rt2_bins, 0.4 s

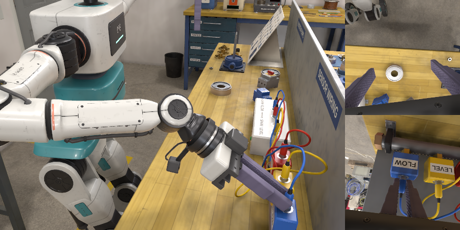R 558 -508 148, 80 -16 -57, 20 98 0, 15. L 396 366 284, 0 0 -100, 0 100 0, 128. Base. Camera 382 -936 548, -6 88 -48, 100 7 0

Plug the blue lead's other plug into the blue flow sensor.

0 124 129 131 128 128 128 195 128 128 128 128 128 128 0 128 128 128
